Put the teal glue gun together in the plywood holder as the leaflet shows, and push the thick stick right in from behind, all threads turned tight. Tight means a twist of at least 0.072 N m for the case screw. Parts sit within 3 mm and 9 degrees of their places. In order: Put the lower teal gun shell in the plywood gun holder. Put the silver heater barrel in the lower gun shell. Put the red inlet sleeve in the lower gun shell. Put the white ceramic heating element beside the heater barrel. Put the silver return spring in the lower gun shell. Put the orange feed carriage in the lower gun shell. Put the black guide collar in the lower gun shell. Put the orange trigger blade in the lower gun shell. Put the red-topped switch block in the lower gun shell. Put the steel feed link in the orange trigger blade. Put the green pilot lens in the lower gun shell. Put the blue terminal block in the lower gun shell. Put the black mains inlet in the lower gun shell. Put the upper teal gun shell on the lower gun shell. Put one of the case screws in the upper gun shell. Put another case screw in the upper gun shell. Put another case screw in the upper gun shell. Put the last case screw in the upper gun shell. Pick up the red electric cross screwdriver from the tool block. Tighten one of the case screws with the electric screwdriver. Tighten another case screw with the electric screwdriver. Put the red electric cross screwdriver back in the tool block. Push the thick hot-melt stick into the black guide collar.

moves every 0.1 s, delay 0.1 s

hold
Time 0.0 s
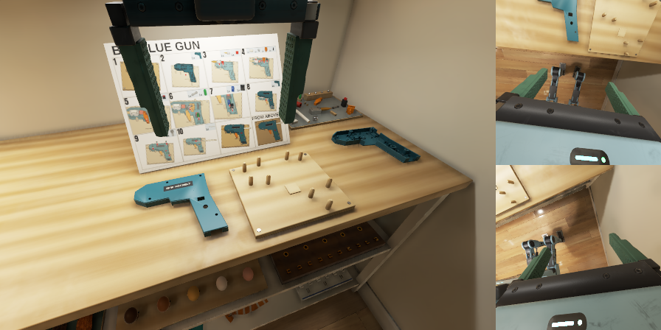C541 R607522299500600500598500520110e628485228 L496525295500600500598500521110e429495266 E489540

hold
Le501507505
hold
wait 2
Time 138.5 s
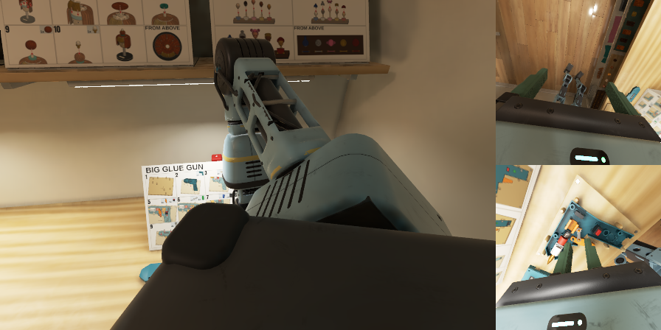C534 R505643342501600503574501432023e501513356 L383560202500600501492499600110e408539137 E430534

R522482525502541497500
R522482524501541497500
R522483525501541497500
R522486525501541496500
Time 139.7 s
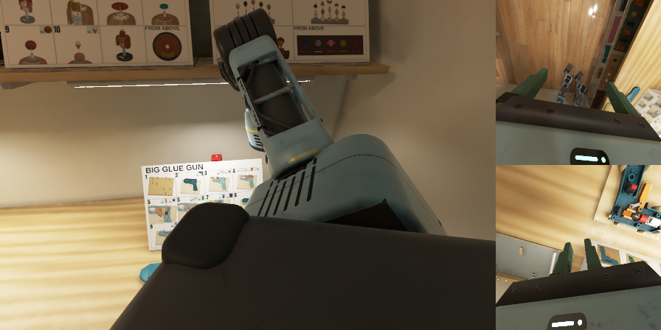C534 R531631374508599487411501454023e501509354 L383560202500600501492499600110e408539137 E430534

R516509523498542498500
R514510523498542499500
R513511523498542500500
R513510524498542500500e512528514
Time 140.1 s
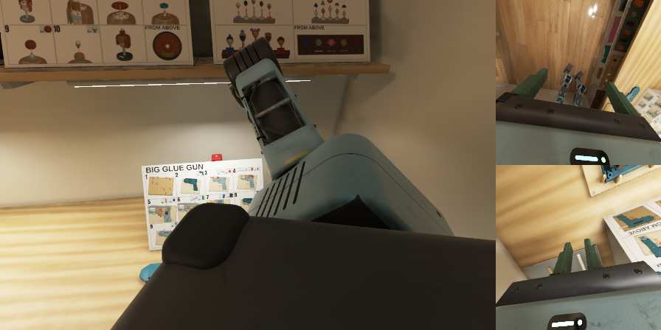C534 R537635384498598481401501516023e505521361 L384560202500600501492499600110e409539137 E430534

R512509526498542500500
R510509527498542501500
R509509527498541502500
R509509528499541502500e529515508
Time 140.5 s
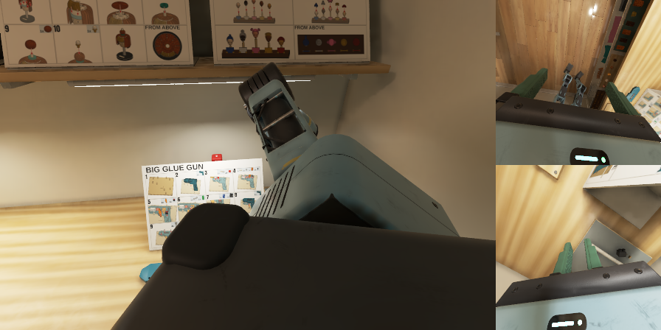C534 R542639396484597483431501572023e513531366 L384560202500600501492499600110e409539137 E430534

R509508530500542501500
R508507531500542502500
R507507532500542502500e526510503
R507507533500542502500e524510502
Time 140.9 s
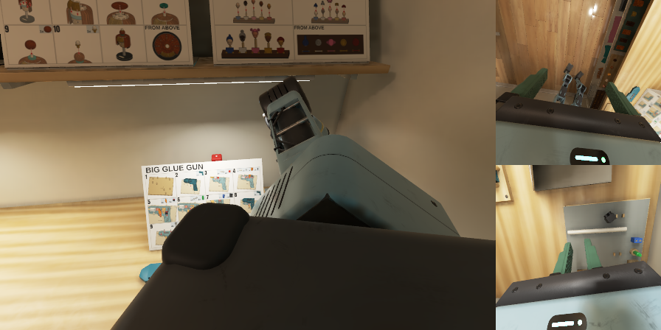C534 R545642410474596496488501599023e525537368 L384560202500600501492499600110e408539137 E430534

R507506534501542502500 L500500500
R507505534501542502500e515509501
R506505535502542502500e512509501
R507505535502542502500e511507499
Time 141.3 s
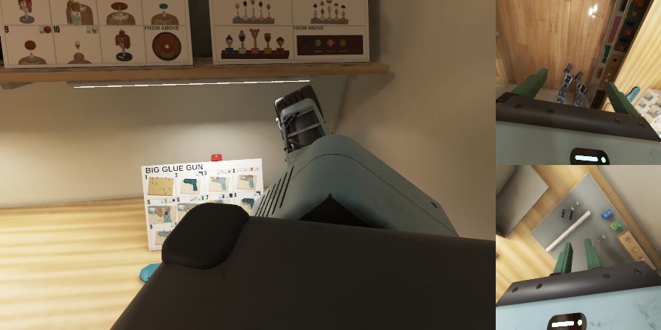C534 R548645425473595514550501587023e532541369 L384560202500600500491500600110e408539137 E430534

R507505534502540501500e511507499
R507505531502538501500e507509500
R507504527502533501500e507508499
R506504521502527500500e506508500
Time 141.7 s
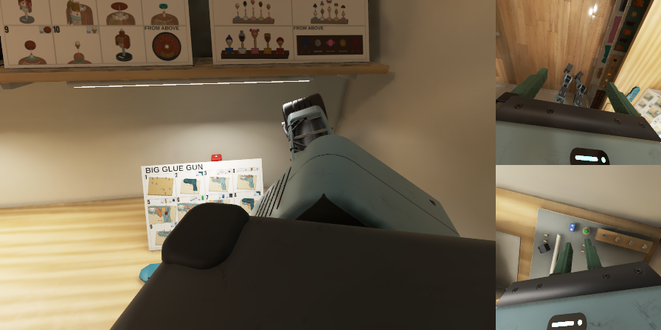C534 R551647438484594529589501546023e536546369 L384560202500600501491500600110e408539137 E430534

R503506514502518500500e506508500
R502510507501509500500e506510499
R502508504501504500500e505508499
hold
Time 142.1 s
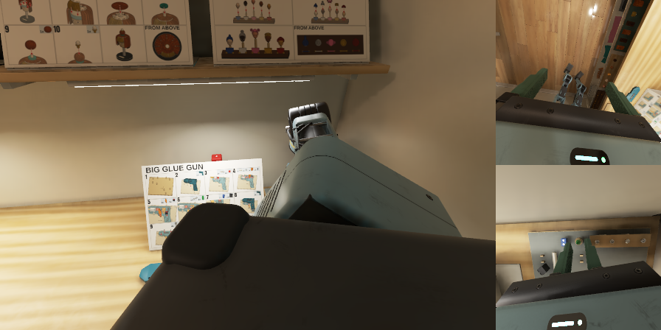C534 R552650443489593534596500529023e538550369 L383560202500600501492499600110e408539137 E430534

R499500500500500500500
hold
R500501500500500500493
R499506500499500499500
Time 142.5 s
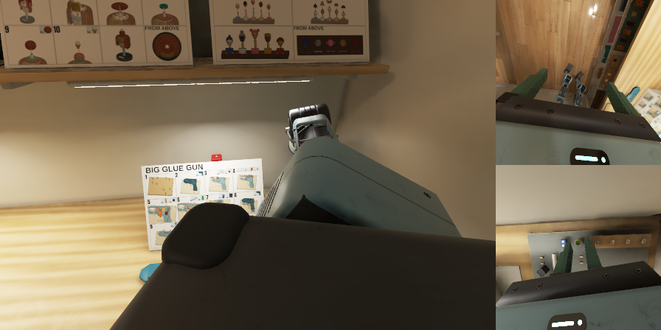C534 R552650443489593534596501529018e538550369 L383560202500600501491499600110e408539137 E430534

R497513499499499499500e507510499
R497515500e512511497
R500513501e511513497
R501507501e506507497
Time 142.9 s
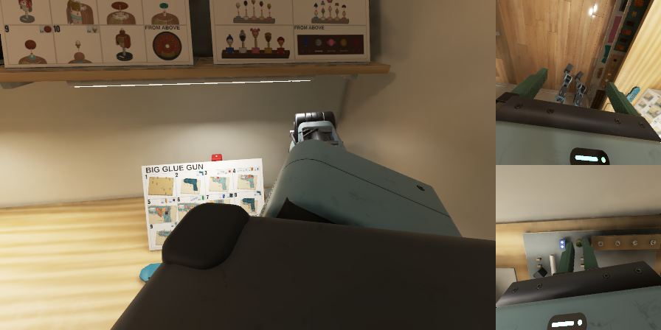C534 R551656443490594533595500530016e542555368 L383560202500600501492499600110e408539137 E430534

Re503502499
hold
R500500500500500500491
hold
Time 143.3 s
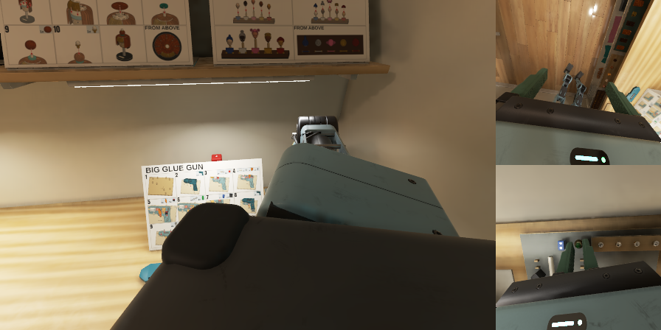C534 R551657443490594533595500530014e543555368 L383560202500600501492499600110e408539137 E430534

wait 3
R500500500500500500497
hold
hold
R499492500
R499484499
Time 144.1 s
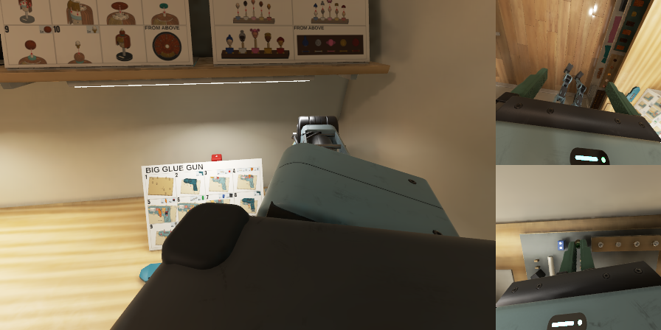C534 R551656443490594533595500530009e542554368 L383560202500600501491499600110e408539137 E430534

R497479497500498500500
R495478493500494500500
R494479490500491500500
R491483482499485500500
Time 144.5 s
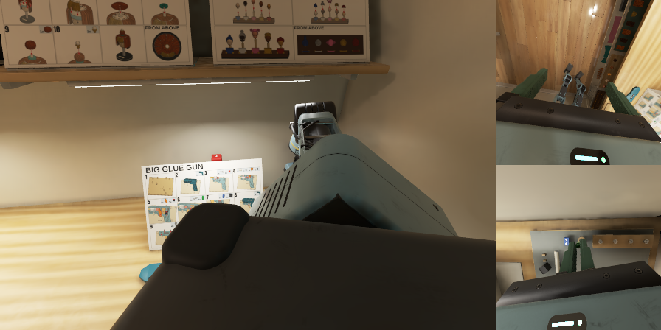C534 R549647441488594533593500536009e539543368 L383560202500600501491499600110e408539137 E430534

R486488472499477500500
R482490463500469500500
R479490458500463500500
R478490456499461500500
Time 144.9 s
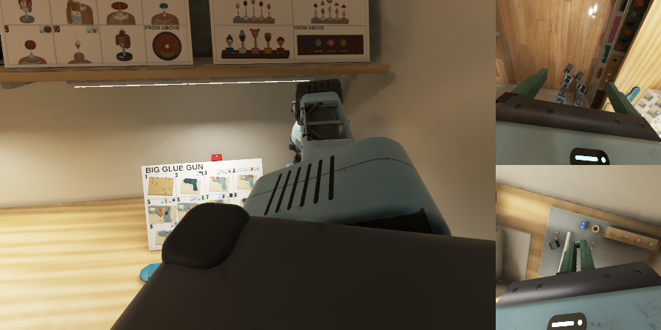C534 R543641427477594526573499568009e541530366 L383560202500600501492500600110e408539137 E430534

R478491455499460500500
R479491455499460500500
R480492455500460500500
R481492455500459500500
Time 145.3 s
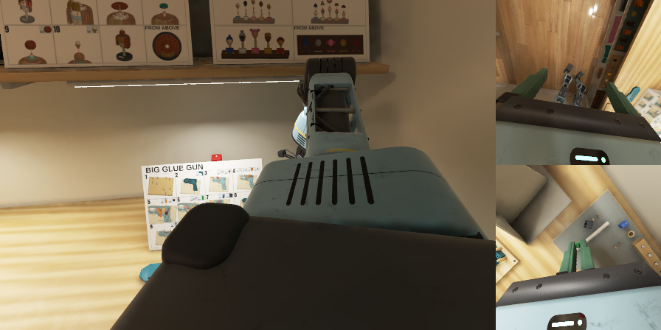C534 R535637408467594508522499597009e542520362 L383560202500600500491500600110e408539137 E430534

R481492455499459500500
R482493454499460500500
R483496453499461500500
R484499451499461500500
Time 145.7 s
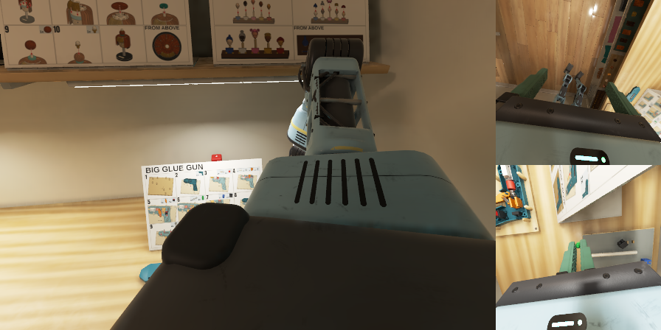C534 R527634387469594488462499592009e539513360 L383560202500600500492500600110e408539137 E430534

R485502449499462500500e487490497
R486505448500464501500e485494499
R487509447500465501500e484498501
R488511446500466500500e482501502
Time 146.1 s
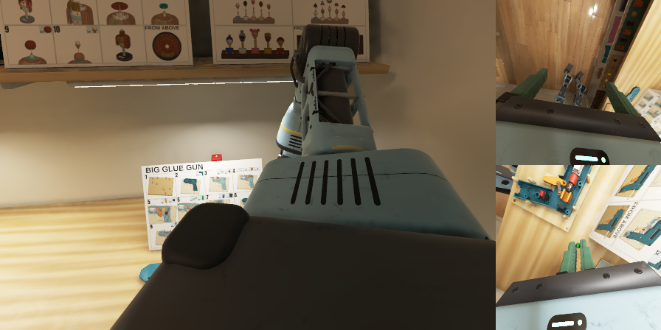C534 R520636365480594474418499557009e533510359 L383560202500600501492500600110e408539137 E430534

R489514445499467500500
R489514448499469500500
R490513452500471500500
R492515460500476500500
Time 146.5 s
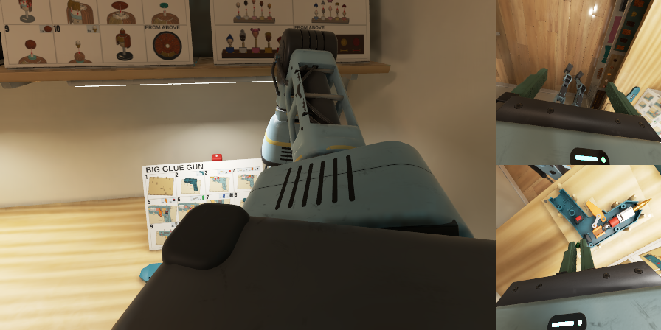C534 R516642341496594467401499510009e521514361 L384560202500600501492499600110e408539137 E430534

R494517469500482501500
R497517482500490501500
R499516493500496500500
R500511499
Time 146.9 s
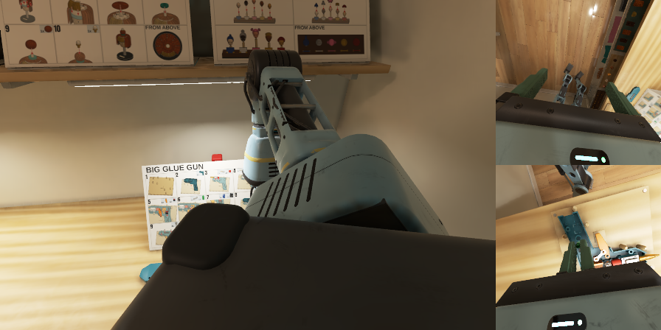C534 R514649329503594467401499487009e511523363 L384560202500600501492499600110e409539137 E430534

hold
hold
hold
R500500500
R500501499
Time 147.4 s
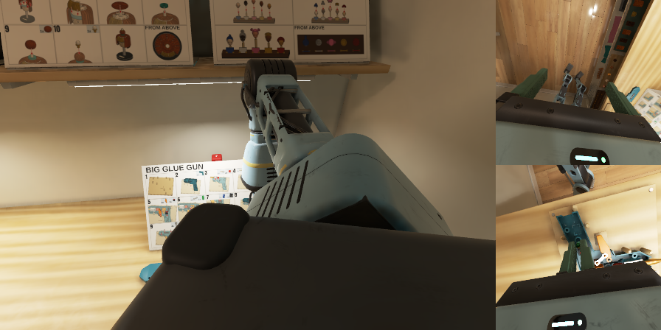C534 R514651329503594467401499487009e511524364 L384560202500600501492499600110e408539137 E430534

R501503497
R502503495
R501503496
R500503498
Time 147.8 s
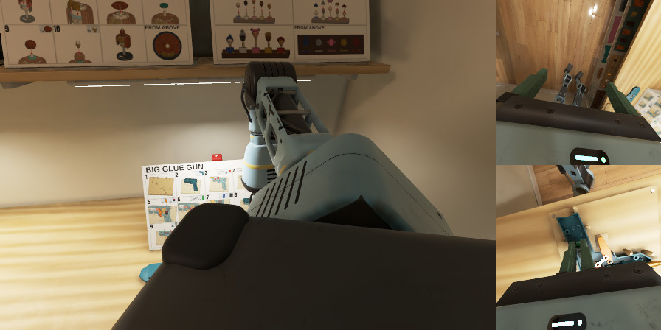C534 R514652328503594467401499487009e511526364 L384560202500600501492499600110e408539137 E430534

R500503500
R500503501
R500504500
R500505500
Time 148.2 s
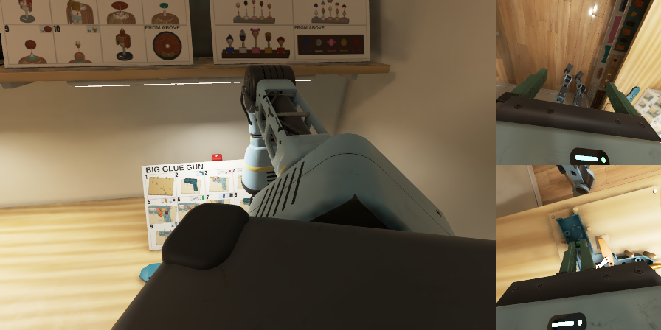C534 R514653328503594467401499487009e511528365 L384560202500600501492499600110e408539137 E430534

R500505500
R500505500
R500504500
hold
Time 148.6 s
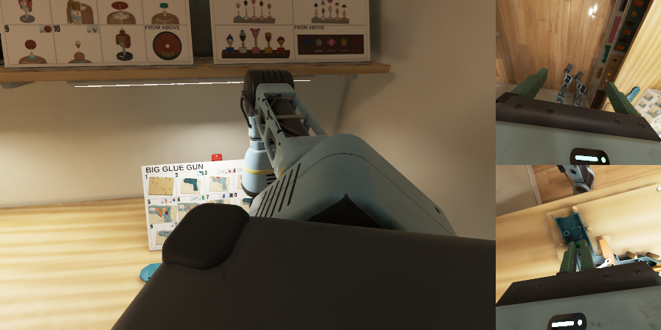C534 R514656328504594467401499487009e511529365 L384560202500600501491499600110e408539137 E430534

R500500500
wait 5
R500500500500500500503
hold
R500496500
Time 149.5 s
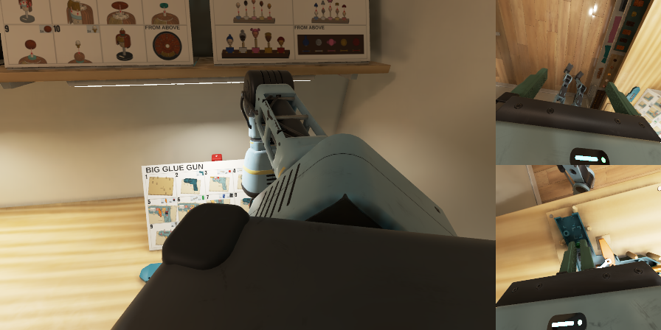C534 R514655328503594467401499487009e511529365 L384560202500600501492499600110e408539137 E430534

R500487500
R500481502500501500500
R501480506500503500500
R505484516500508499514
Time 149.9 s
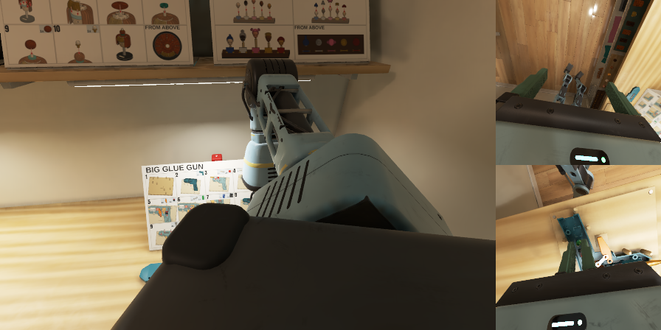C534 R514648329503595467401499489012e513521363 L384560202500600501492499600110e409539137 E430534

R509489530500514499500
R512491543500520500500
R514491552500526500500
R515491556500528500500
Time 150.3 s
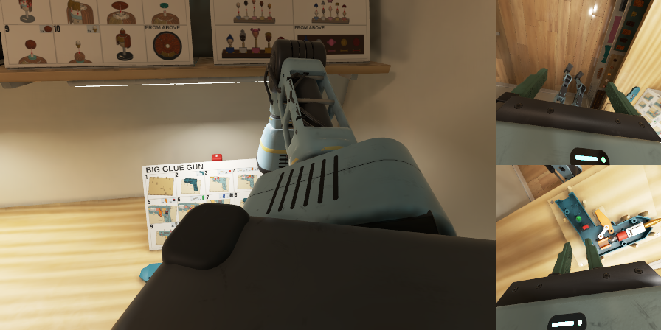C534 R519643347493594468402499519026e528515362 L384560202500600501492499600110e408539137 E430534

R516490558500529499500
R517490558499530499500
R517490557500531500500
R517491555500532500500
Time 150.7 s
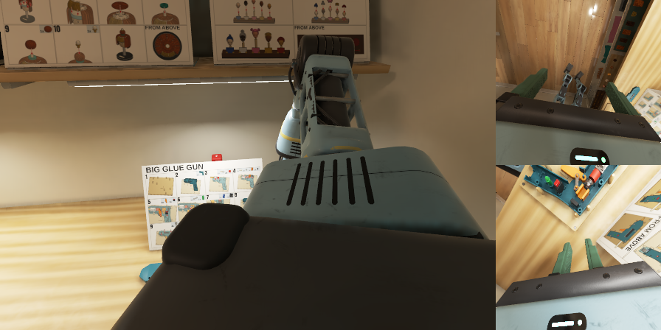C534 R526639372479594473421500561026e538515361 L384560202500600501491499600110e409539137 E430534

R518492554500534500500
R519492553500535500500
R519493552500536500500
R520493550501537499500
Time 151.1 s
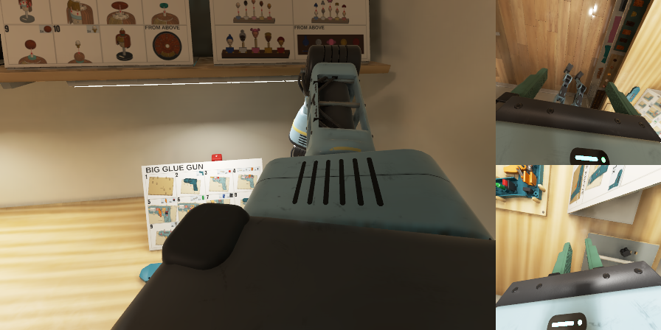C534 R534635396468594487463500593026e542519362 L384560202500600501492499600110e408539137 E430534

R521494548501538499500
R521495547500539500500
R520496545500539500500
R517500543501540500500
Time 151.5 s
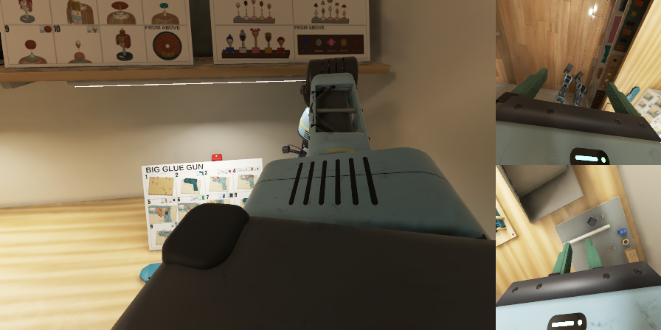C534 R543632417466594507522501598026e543525364 L384560202500600501492499600110e408539137 E430534

R511505540501541500500
R506511535501542500500
R500516531501542499500
R497520526501540499500
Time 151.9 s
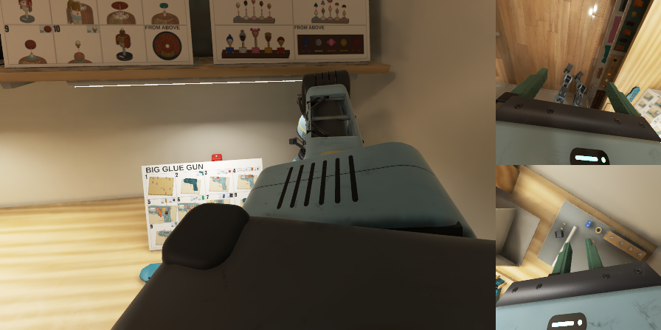C534 R546636433477594526576501566026e541532366 L384560202500600501492499600110e408539137 E430534

R494521521501536500500
R493521516501532500500e479519506 Le500500500
R494519514501528499500
R496517510500522499500
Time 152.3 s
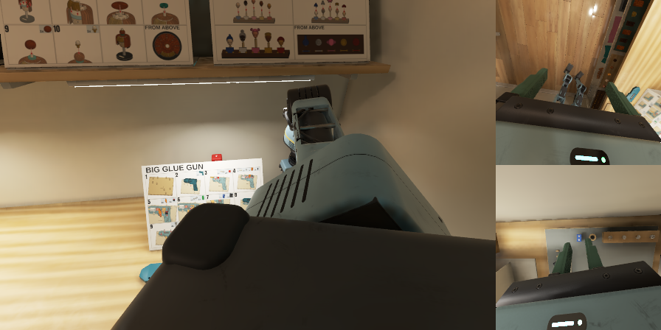C534 R543645441492593535598500521026e532541369 L384560202500600500491500600110e408539137 E430534

R498516505500513500500
R499514502500505500500
R500508501
hold
